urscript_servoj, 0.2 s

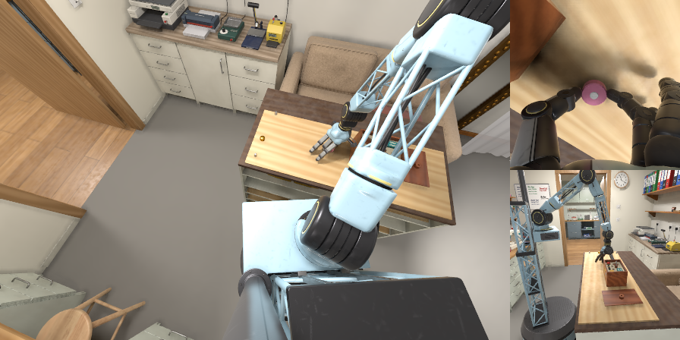R joints 32 50 7 117 -20 15 -123, 559 -252 40, 0 0 -100, -43 90 0, 43, tips 0 -36 176, 30 112 166, 0 31 178, -30 112 167. Torso joints 663. Camera 2 200 952, 43 -2 -90, -5 -100 0
servoj([0.5628, 0.8685, 0.1139, 2.0366, -0.3568, 0.2572, -2.1552])
rq_move(183)
set_thumb([0.000, -0.036, 0.176])
set_index([0.030, 0.112, 0.166])
set_middle([0.000, 0.031, 0.178])
set_ring([-0.030, 0.112, 0.167])
set_torso([0.663])

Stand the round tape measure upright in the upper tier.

servoj([0.5943, 0.8048, 0.1444, 2.0521, -0.3546, 0.3091, -2.1669])
rq_move(207)
set_thumb([0.000, -0.033, 0.176])
set_index([0.030, 0.110, 0.167])
set_middle([0.000, 0.027, 0.177])
set_ring([-0.030, 0.116, 0.164])
